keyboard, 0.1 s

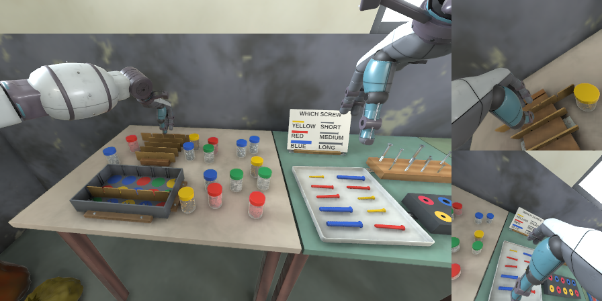R 268 148 341, 0 100 0, 32 0 95, 119, tips 21 -14 152, 30 130 154, 6 130 155. L -274 368 747, 0 100 -2, -10 -2 -99, 19, tips 22 -38 153, 34 -77 155, 9 -78 155. Camera 453, 0 55 84, 100 0 0

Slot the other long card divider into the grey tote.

L> w1 x1
